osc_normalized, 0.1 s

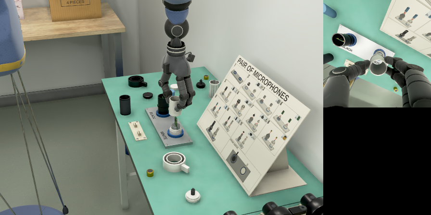R 625 -312 938, 0 1 -100, 32 -95 -1, 35, tips 0 -29 176, 15 28 178, -15 28 178. Base. Camera 137 -1417 1576, 32 82 -48, 93 -37 0

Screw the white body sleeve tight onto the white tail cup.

[-0.007, -0.017, -0.006, -0.009, 0.007, 0.078, 0.74, 0.000, 0.000, 0.000, 0.000, 0.000, 0.000, 0.000, 0.000, 0.000, 0.000, 0.000, 0.000]
